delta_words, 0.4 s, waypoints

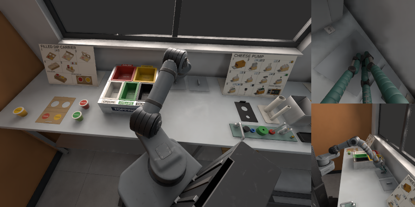R 166 707 824, -1 82 57, 1 -57 82, 15. Base. Head -42 52. Camera 740, 0 79 62, 100 0 0

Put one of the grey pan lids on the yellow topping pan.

R left 56 up 135 near 8 cw 1 close 4 B500500500 E499500
